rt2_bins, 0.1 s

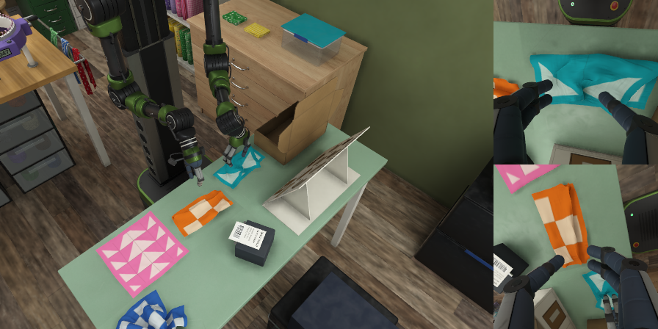R 499 -224 150, 13 -4 -99, -96 26 -14, 32, tips 0 -25 146, 12 24 147, -12 24 147. L 475 1 67, 0 -14 -99, 1 99 -14, 65, tips 0 42 145, 12 -40 146, -12 -41 147. Base. Camera 1194 -672 1204, -45 46 -77, 70 72 2

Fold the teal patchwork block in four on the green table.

0 128 130 128 128 128 128 191 128 128 128 128 128 128 128 128 128 128 129 128 129 128 124 124 128 127 128 128 128 128 128 129 128 128 128 128
